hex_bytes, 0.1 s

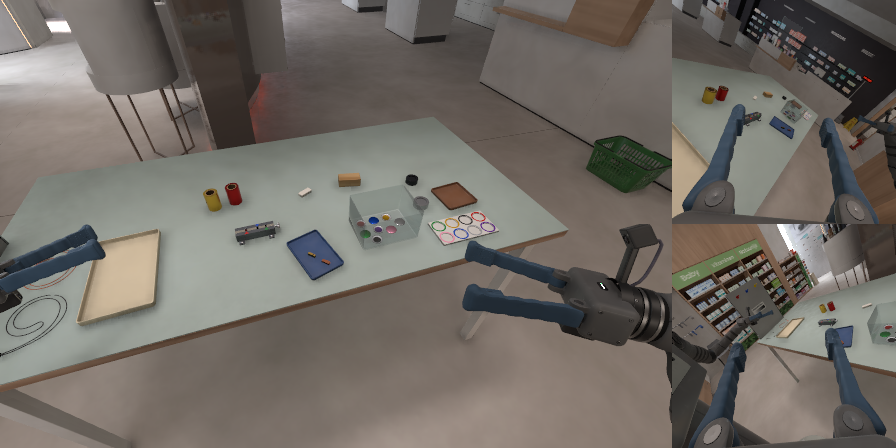R 192 346 256, -92 7 39, 39 38 84, 124. L -430 397 359, 71 6 70, 66 -39 -64, 117. Camera 1430, 0 70 71, 100 0 0

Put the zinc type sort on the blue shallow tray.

8008008008008008000008037EB8668A68828222F7
